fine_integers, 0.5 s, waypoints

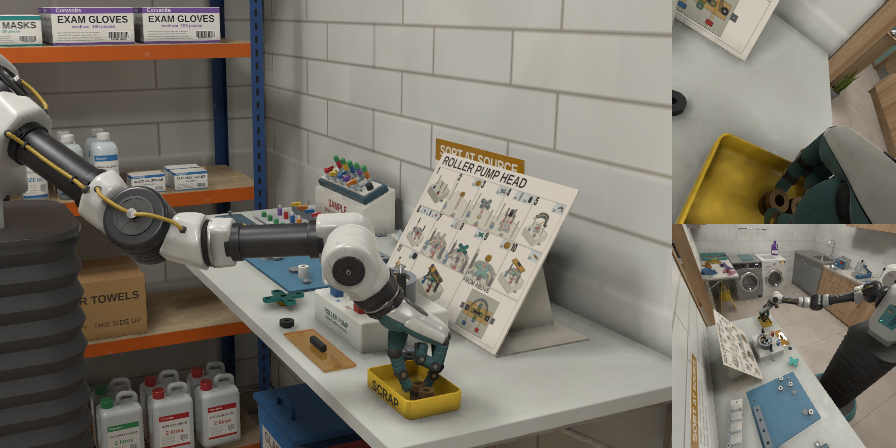R 517 -648 31, 0 1 -100, 98 -22 0, 7, tips 15 31 124, 15 61 125, 7 46 63, -10 42 56, -22 42 51. Base. Camera -99 -1665 554, 42 88 -24, 90 -43 0
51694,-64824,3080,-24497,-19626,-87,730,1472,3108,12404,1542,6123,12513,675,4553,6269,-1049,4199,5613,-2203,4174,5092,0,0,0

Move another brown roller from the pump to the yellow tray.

51669,-64843,3140,-24497,-19627,-77,1322,1515,2629,12420,1528,6609,12542,672,4555,6260,-1070,4220,5598,-2141,4112,5100,-22,0,1
